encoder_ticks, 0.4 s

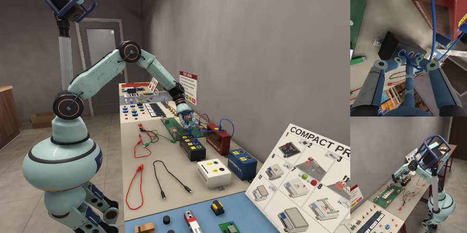R joints -13 40 89 -51 61 130, 555 -37 103, 9 -66 -74, 6 -74 67, 8, tips 0 -15 147, 9 7 147, -8 7 146. Torso joints 287. Base. Camera 236 -915 499, 25 91 -33, 96 -27 -1
1898,2506,3056,1463,2747,3530,8,0,-15,147,9,7,147,-8,7,146,287,0,0,2048

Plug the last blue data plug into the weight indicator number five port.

1911,2502,3053,1501,2719,3496,0,0,-15,147,0,4,143,0,4,142,287,0,0,2048
